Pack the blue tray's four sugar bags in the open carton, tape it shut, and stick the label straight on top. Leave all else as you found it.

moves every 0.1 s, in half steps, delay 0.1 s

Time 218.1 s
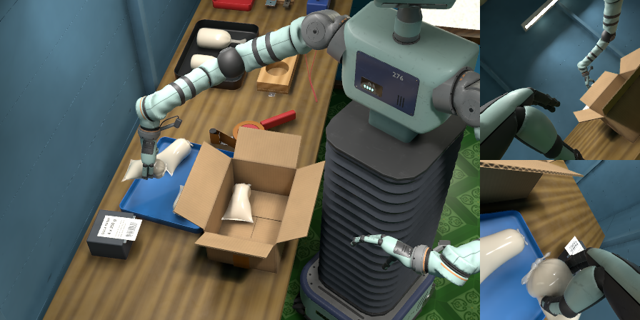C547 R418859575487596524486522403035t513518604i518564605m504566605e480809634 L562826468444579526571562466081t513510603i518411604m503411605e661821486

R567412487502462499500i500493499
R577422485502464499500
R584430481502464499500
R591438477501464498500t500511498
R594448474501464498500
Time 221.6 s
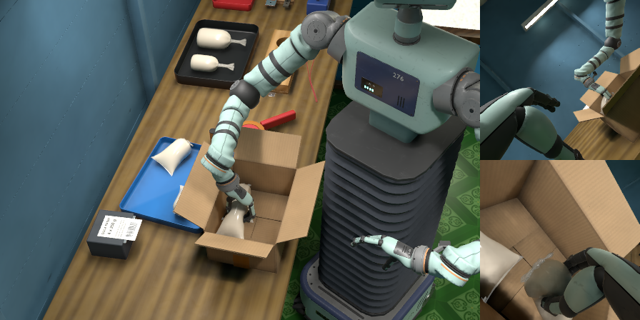C547 R481870535470595495591527469035t513518604i517565605m504567606e489824612 L562826468444579526571562466081t513510603i518411604m503411605e661821486

R493556498t501516496i500489498m500493498
R500550500t501514497
R502542501t500510498i500493499m500494499
R501534502t500507498i500495499m500496499
R501518502t499500500i500500501m499500500
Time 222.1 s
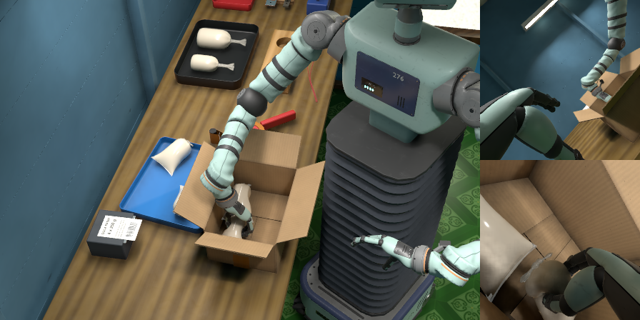C547 R479887534470595494592527471030t514521604i518563605m504565605e494829608 L563826468444579526571562466081t513510603i518411604m503411605e661821486

Rt499489501i500508501m500507500
Rt499481501i500514500m500512500
Rt500483500i500513499m500511500
Rt500486499
Rt500494499i500503500
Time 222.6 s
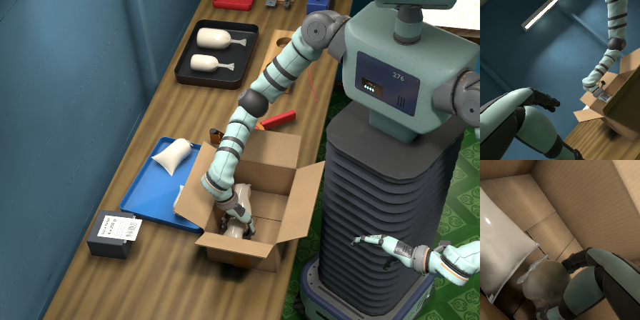C547 R478889534469595494592528471059t513504605i518576606m504576606e495830608 L563826468444579526571562466081t513510603i518411604m503411605e661821486

R501498502t500499500
Ri500499500m500500499
hold
Rt500501500
hold
hold
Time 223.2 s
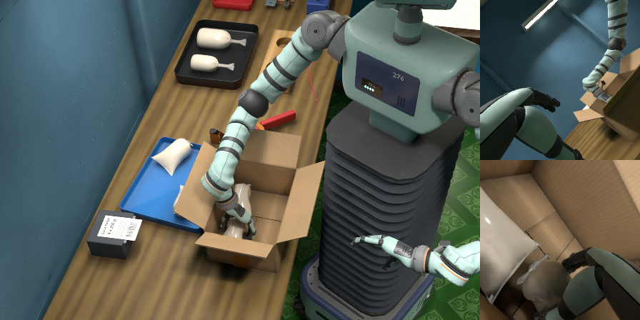C547 R479889534470595494592528471067t513499605i518578605m503579605e495830608 L563826468444579526571562466081t513510603i518411604m503411605e661821486

hold
R501498502
R501498504
R501498504
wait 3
R502468501t500499500i500501500
R504436501t500497500i500503500m500503501
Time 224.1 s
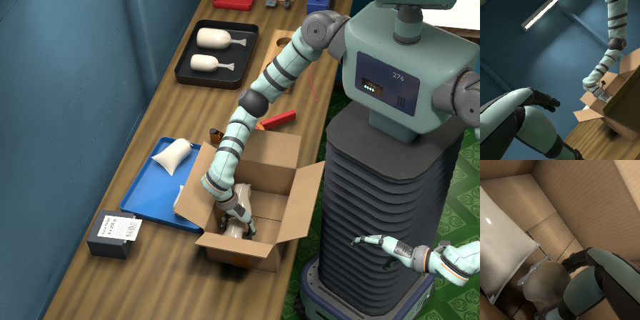C547 R479889535470595494592528471066t513500605i518578605m503579605e495830608 L563826468444579526571562466081t513510603i518411604m503411605e661821486

R507420502t500496500i500504500m500504501
R511410501t500498500m500503500
R511402503t500494499i500506499m500506499
R508400506t500497500i500503500m500503500e468464505
R499398511t500493499i500506499m500507500e466458505
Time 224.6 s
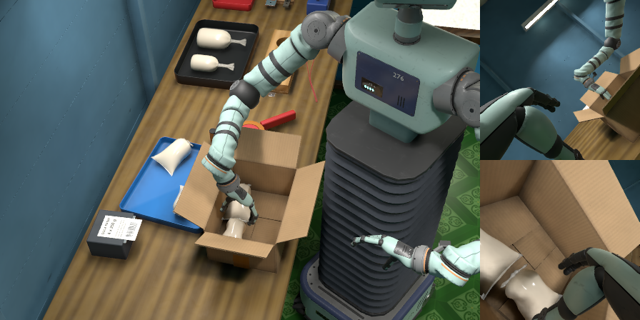C547 R481867535469595494591528471075t513496605i518583605m503583605e488823612 L563826468444579526571562466081t513510603i518411604m503411605e661821486

R488400518
R472406527501502498500m500503500
R455414533
R439428540
R428446545
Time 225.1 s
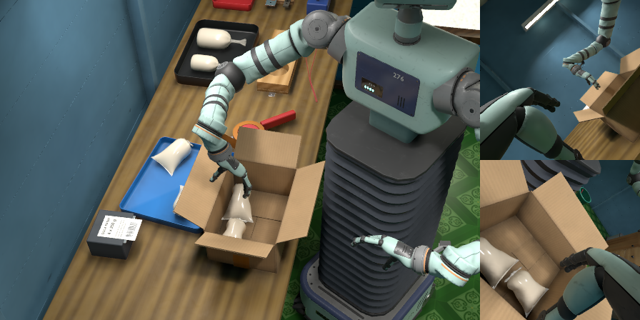C547 R475842540470595495591527470081t513490603i518589604m503590605e478809616 L563826468444579526571562466081t513510603i518411604m503411605e661821486

R420460547e488468522
R416472548
R414484549
R412494550
R412506548
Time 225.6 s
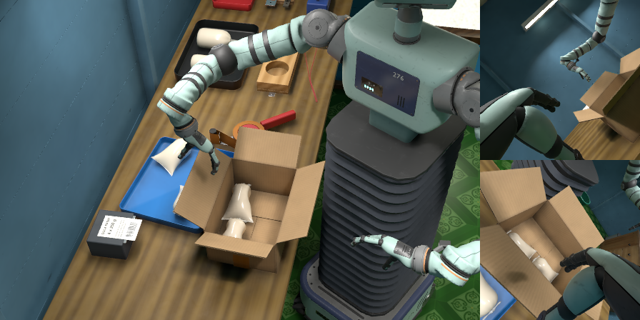C547 R455832552470595494592527470081t513489603i518589604m503589605e474799623 L562826468444579526571562466081t513510603i518411604m503411605e661821486

R414518547
R417532546501502502500
R426544541
R444564537
R463580531
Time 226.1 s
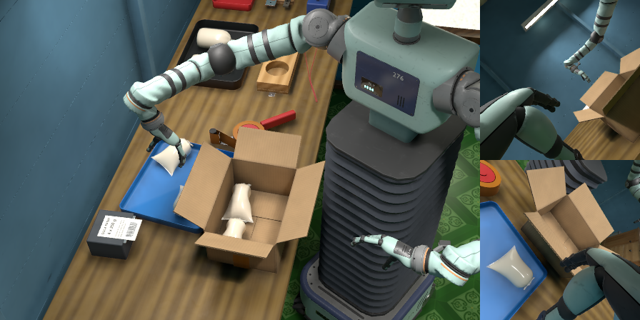C547 R431838564471596494592526469081t513489603i518589604m503589605e473797620 L562826468444579526571562466081t513510603i518411604m503411605e661821486

R489592522
R513596511
R530592504
R536580502
R525548501
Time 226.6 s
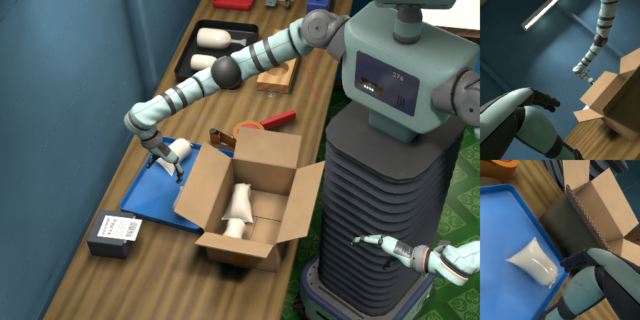C547 R427864570470595495591527470081t513489603i518589604m503589605e478807617 L562826468444579526571562466081t513510603i518411604m503411605e661821486

hold
hold
hold
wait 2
R504496501
hold
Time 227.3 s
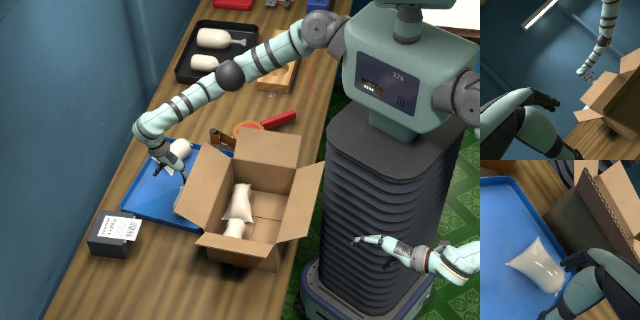C547 R430871570470595495591527470081t513489603i518589604m503589605e479811618 L562826468444579526571562466081t513510603i518411604m503411605e661821486

hold
hold
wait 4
R520516488500502500500
R539536475
R541542474500504500500
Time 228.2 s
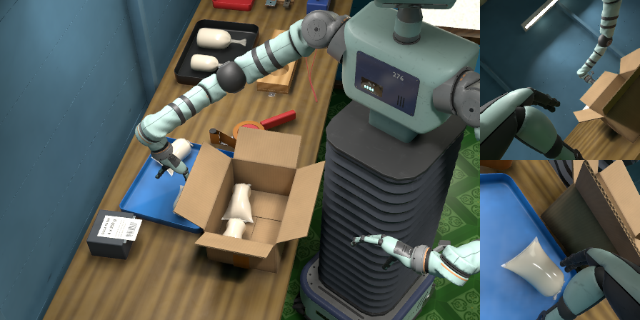C547 R433873568470595495591527469081t513489603i518589604m503589605e480812618 L562826468444579526571562466081t513510603i518411604m503411605e661821486

R534540480
R520540488
R510542497
R504542501
R502540501
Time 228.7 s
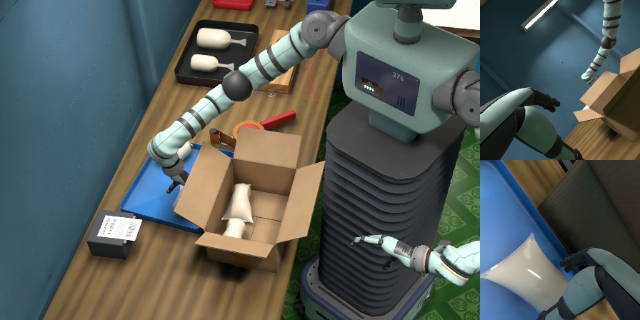C547 R439886564470595496591527467081t513489603i518589604m503589605e484818615 L562826468444579526571562466081t513510603i518411604m503411605e661821486

R501522502
hold
R502496501
Rt500507501i500494501m500497500
Rt500513501i500489501m500492500
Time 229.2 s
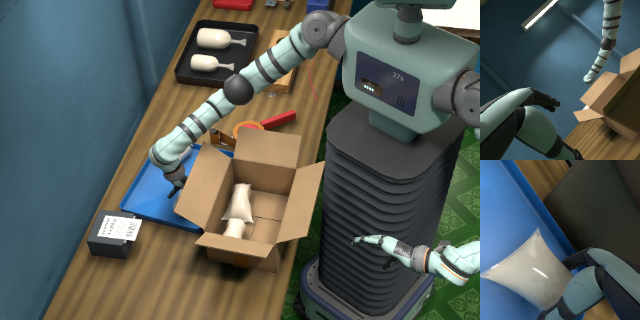C547 R439890564470595496591527468081t513489603i518589604m503589605e485819611 L562826468444579526571562466081t513510603i518411604m503411605e661821486

Rt500516501i500486501m500488500
Rt500513500i500488500m500488500
Rt500513500i500488500m500488500
Rt500513500i500488500m500488500
Rt500507500i500488500m500488500
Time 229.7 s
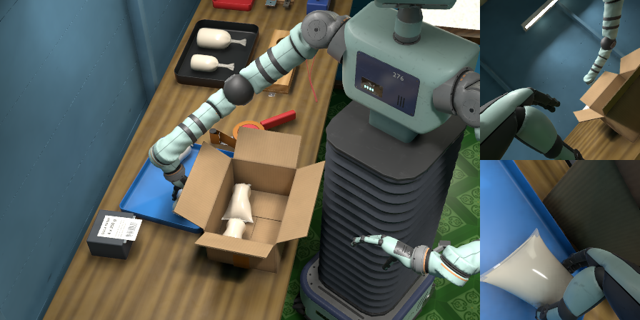C547 R439890564470595496591527467058t513505604i518575605m503576605e485819611 L562826468444579526571562466081t513510603i518411604m503411605e661821486

Rt500503500i500499500m500498500
Rt500509499i500496500m500499499
Rt500517498i500493499m500498499
Rt501521497i500488499m500495499
hold
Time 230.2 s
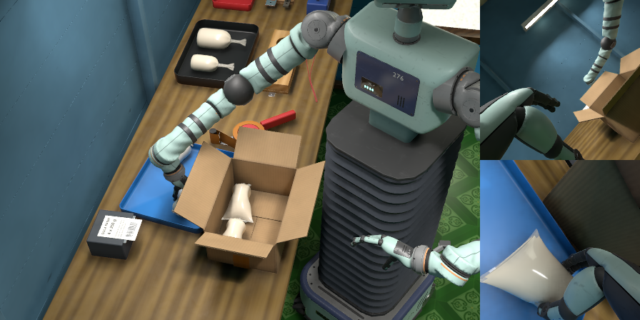C547 R439891564470595496591527467048t513511604i518570605m504572605e485819611 L562826468444579526571562466081t513510603i518411604m503411605e661821486

Rt501517497i500489499m500493499
Rt501516497i499489499m500493499
Ri499489499m500493499
Rt500515497i500489498m500493499
Rt500515497i500489498
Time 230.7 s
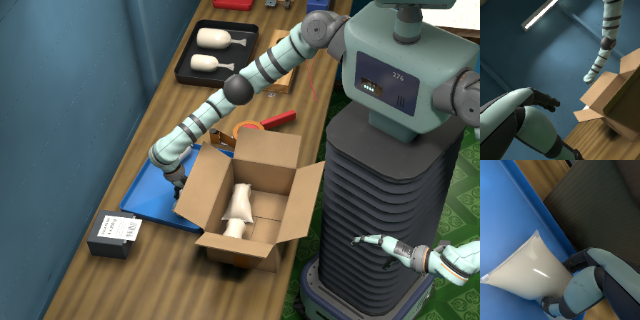C547 R439891564470595496591527468038t514517604i517567605m504568605e485819611 L562826468444579526571562466081t513510603i518411604m503411605e661821486

Ri500489498m500494499
Ri500489499
Rt501515497
R501492502m500494499
R492470502i500489498
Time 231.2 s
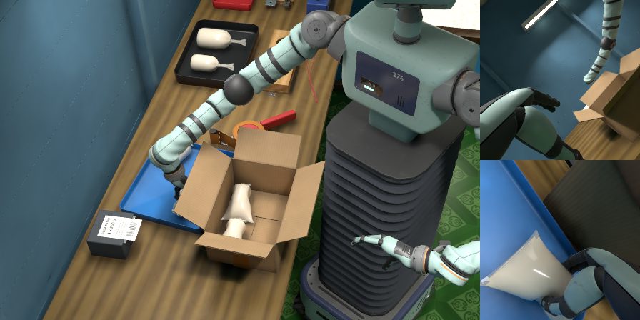C547 R439891564470595496591527467035t513518604i518565605m504567605e485819611 L562826468444579526571562466081t513510603i518411604m503411605e661821486

R481442505t501515497
R473420508i500488498
R473406508i500489498
R474398509t500511497i500490498
R476394511t500508498i500492499
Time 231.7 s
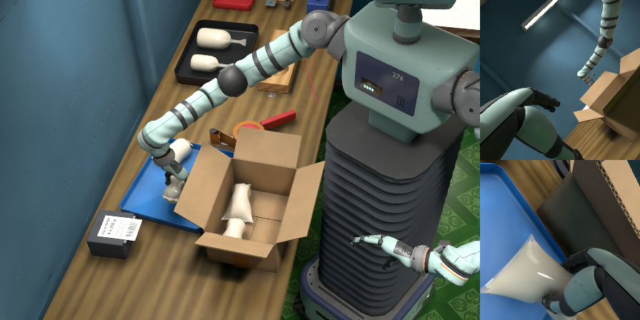C547 R433872565470595496591527467031t514521604i518564605m504565605e481813615 L562826468444579526571562466081t513510603i518411604m503411605e661821486

R482392511499500498500t500506499i500494500m499497500
R488392510501500496500t500505499m499498500
R502392508t500507499
R519394507503498495500t500509499i500491499
R542406503502498493500t500511498m500496499
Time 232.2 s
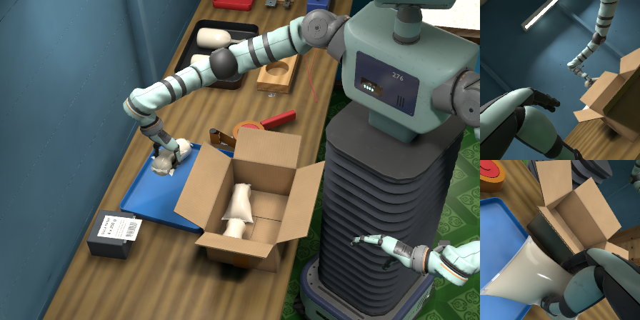C547 R430843568472596496591526468036t513517604i518566606m503565605e475801620 L562826468444579526571562466081t513510603i518411604m503411605e661821486

R565422496502498491500
R587450490504498491500t500510498
R599474483504498491500i500492499m500497500
R603498473502500491500t500508499
R601518468502500491500
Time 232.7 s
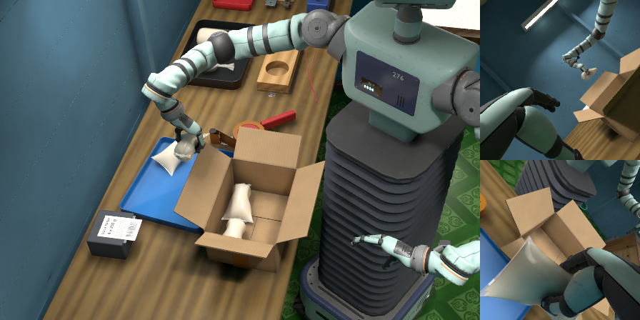C547 R451829565478597498593521470035t513518604i518566606m504565605e473794630 L562826468444579526571562466081t513510603i518411604m503411605e661821486

R596532463502498491500i499493499e511542487
R590540458502498491500t500508499
R583550456502498491500t500507499i500494499m500497499
R576554454500498492500m500498499
R569560451500500494500t500507499i500494499
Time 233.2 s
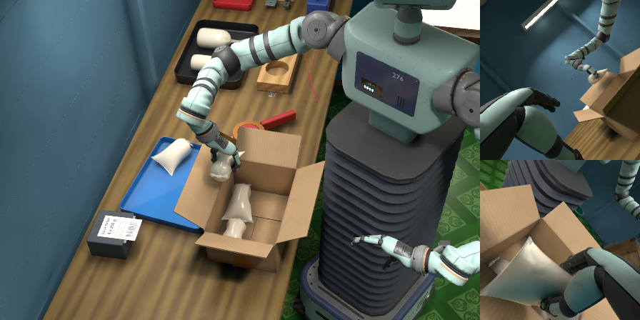C547 R473839555483599500595516472036t513516605i517566606m504565605e476805627 L562826468444579526571562466081t513510603i518411604m503411605e661821486

R563564451501500496500t500508499i500493499
R556568449501498496500t501511498i500491499m500497500e537556448
R548568449501498496500t501513497i500490498m500496499
R530542467
hold
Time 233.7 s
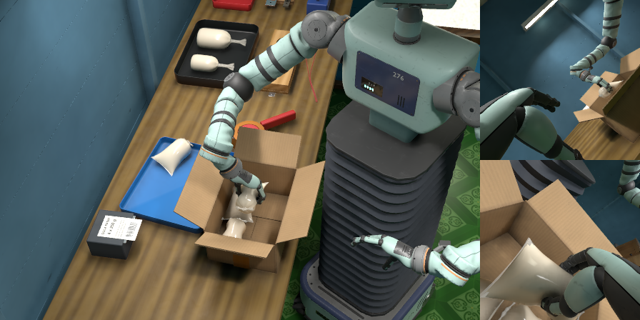C547 R490859540489599502596511473035t513518604i518565606m504565605e485819614 L563826468444579526571562466081t513510603i518411604m503411605e661821486

R502496501t501510498
hold
hold
hold
R499496502
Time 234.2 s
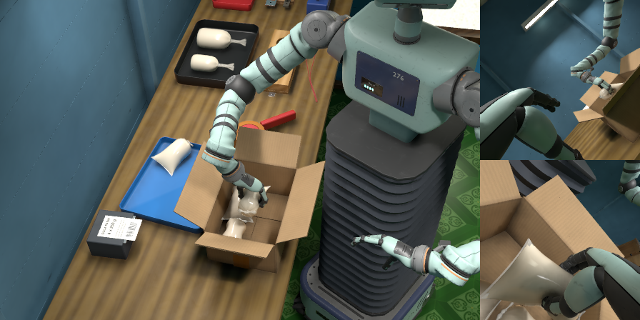C547 R491860539488599502596512473033t513519604i518565605m504564605e486820613 L563826468444579526571562466081t513510603i518411604m503411605e661821486

hold
hold
hold
hold
R509520479499500498500
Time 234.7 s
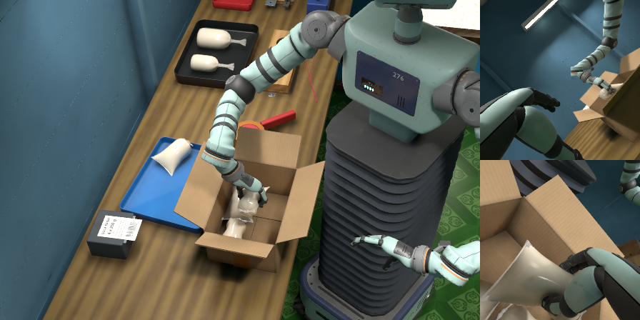C547 R490860539488599502596512473033t513519604i518565605m504564605e486820613 L563826468444579526571562466081t513510603i518411604m503411605e661821486

R514546454
R518554445501500498500
R518552445501500498500
R516552454
R513552465499500498500
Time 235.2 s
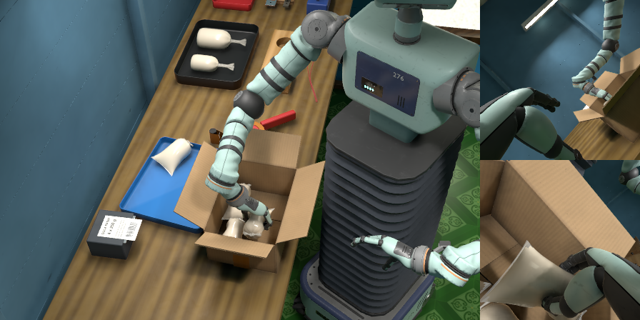C547 R493872528491600503596509473033t513518604i518565605m504564605e492824600 L562826468444579526571562466081t513510603i518411604m503411605e661821486

R507550481
R503548495
R501544502499500502500
R501538502i499492499m500497500
R501520502t500504500i499497500m500501500
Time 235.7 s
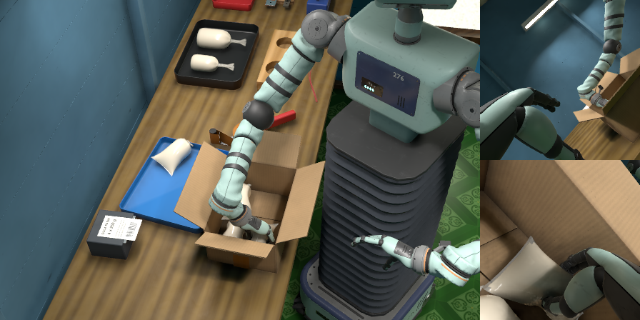C547 R495888523492600503596509473033t513518604i518564605m504565605e499827592 L563826468444579526571562466081t513510603i518411604m503411605e661821486

Rt500491501i500507501m500508501
Rt501483500i500513500m500513500
Rt501483500i500512500m500512500
Rt501486499i500509499m499508499
R501498502t500494499i500503499m499505499
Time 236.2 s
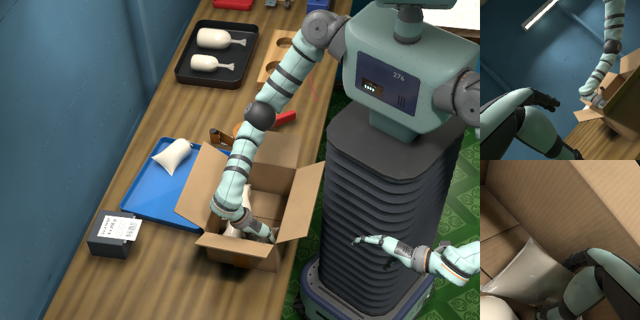C547 R495889523491600503596509473063t513502605i518578606m504578606e500827591 L563826468444579526571562466081t513510603i518411604m503411605e661821486

Rt500499500m500501500
Rt500502500i500499500m500499500
Rm500498500
Rm500498500
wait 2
R495466505t500499500m500501500
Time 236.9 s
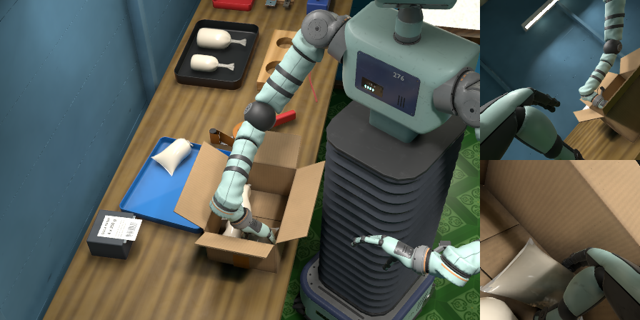C547 R495890523491600502596509473066t513500604i518579605m503579605e500827591 L563826468444579526571562466081t513510603i518411604m503411605e661821486

R490434509t500497500i500502500m500502500
R480420518t500495500i500504500m500504500
R470414527500502500500t500498500i500502500m500502500
R460412536500504500500t500494500i500506500m500507500
R452414545500506500500t500493499i500507499m500508500
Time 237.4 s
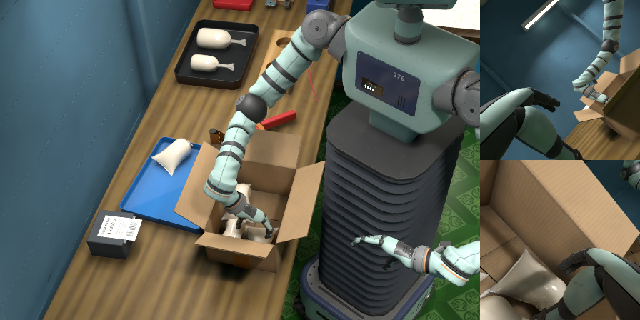C547 R491873526491600502596509473073t513496604i518582605m503582605e493824598 L563826468444579526571562466081t513510603i518411604m503411605e661821486

R448420552501508502500
R445426557501508502500e464466550
R443432562501508502500e467466551
R442438566502510501500e470462554
R441444571502510501500
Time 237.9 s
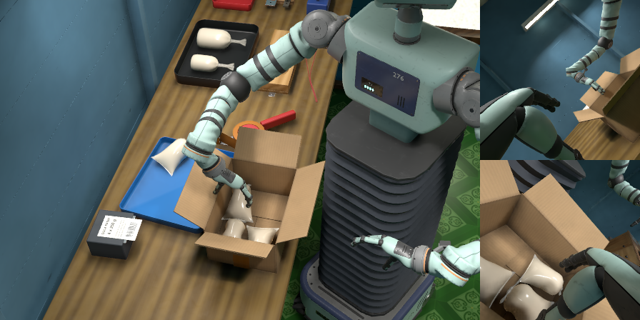C547 R476852540489599502593511466081t513490603i518588605m503590605e482814612 L563826468444579526571562466081t513510603i518411604m503411605e661821486

R440448575501508502500
R441456577501510502500
R441462579501510502500
R440468583501510504500
R441474585501512504500
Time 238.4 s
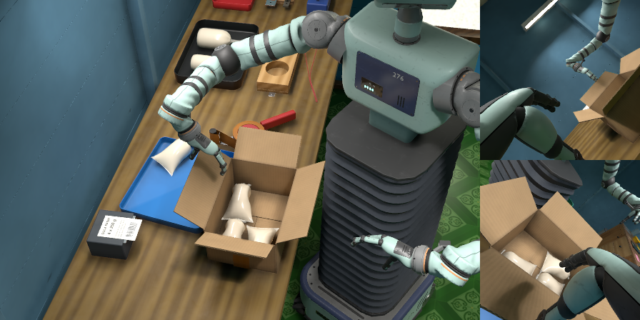C547 R461840558487599504590513458081t513489603i518587605m503590605e476803629 L562826468444579526571562466081t513510603i518411604m503411605e661821486

R443482587501512504500e506482552
R446492588501512504500
R448504589501514504500
R451514591501514504500
R456528589502514506500
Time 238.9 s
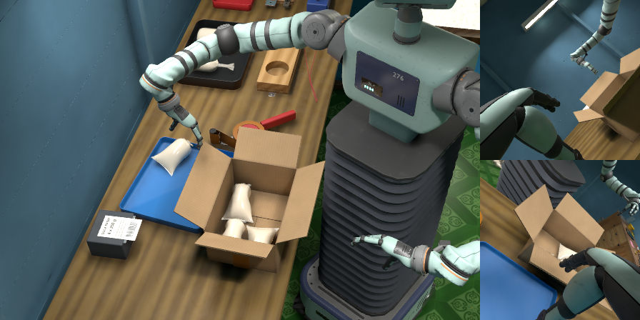C547 R444837584485599505583516447081t513489603i518587605m503590605e478797645 L562826468444579526571562466081t513510603i518411604m503411605e661821486

R464544585502514506500
R474560576502514506500
R482572567502514506500
R488582561501512504500
R491586557499510504500
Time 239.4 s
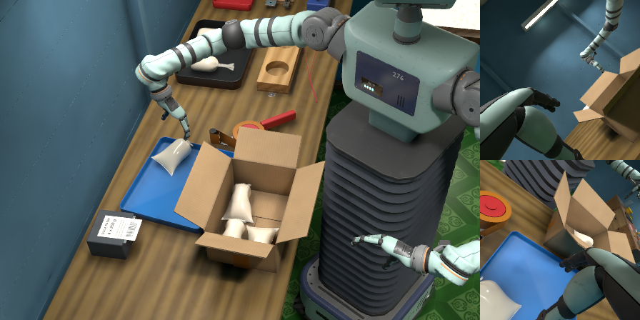C547 R434851607481598508574519436081t513489603i518587605m503590605e484802654 L562826468444579526571562466081t513510603i518411604m503411605e661821486

R488580560
R485568558
R493540535
R499510511502500501500
R502498499
